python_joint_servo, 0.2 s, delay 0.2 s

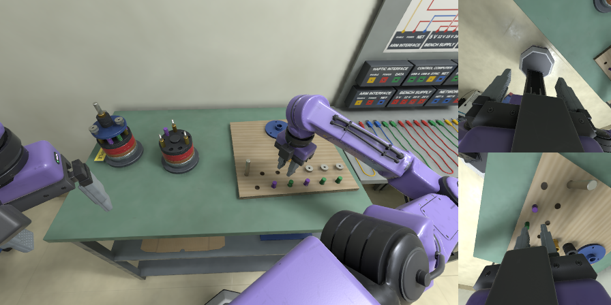R joints 138 113 53 136 -45 -136 -16, 319 -397 103, 1 1 -100, 100 9 1, 26. L joints 147 36 71 114 103 108 -145, 349 84 307, 0 0 -100, 0 -100 0, 94. Torso joints 678. Base. Head -34 49. Camera 114 -45 591, 55 -37 -75, -57 -83 0
right.servo_j([2.402, 1.975, 0.924, 2.373, -0.778, -2.379, -0.278])
right.gripper.move(0.026)
left.servo_j([2.571, 0.622, 1.233, 1.990, 1.804, 1.882, -2.525])
left.gripper.move(0.094)
torso.move(0.678)
base.move(0.000, 0.000, 0.000)
head.move(-0.600, 0.848)

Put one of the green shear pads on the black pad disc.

right.servo_j([2.352, 2.135, 0.935, 2.412, -0.850, -2.439, -0.337])
